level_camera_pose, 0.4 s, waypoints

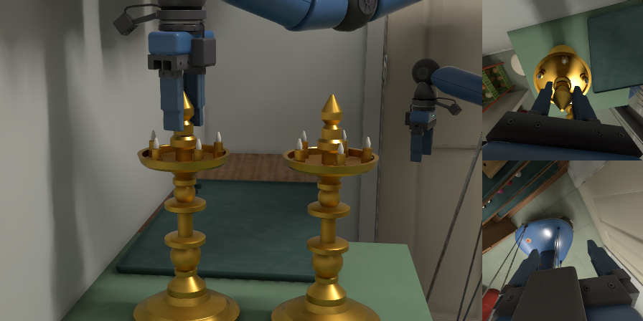R 495 388 1793, 0 100 0, 49 0 87, 94. L -81 152 930, 0 100 0, 50 0 87, 39. Base. Camera 1230, 0 22 98, 100 0 0
R624597698500600500549500587094 L480538482500600500550500587039 B500500500

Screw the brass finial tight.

L480538482500600500467500594000
